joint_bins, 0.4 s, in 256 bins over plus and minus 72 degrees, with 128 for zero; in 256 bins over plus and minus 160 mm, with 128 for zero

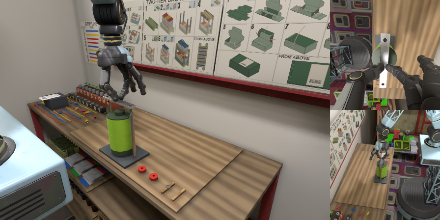R joints -7 19 20 126 -10 37 37, 514 214 1041, 0 0 -100, 100 -4 0, 1, tips 0 -13 176, 30 94 177, 0 11 179, -30 94 176. Torso joints 557. Base. Camera 81 -400 1275, 69 62 -38, 66 -75 -2

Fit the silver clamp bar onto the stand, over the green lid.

127 130 127 129 127 126 129 0 128 128 128 128 128 128 128 128 128 128 128 128 128 128 128 128
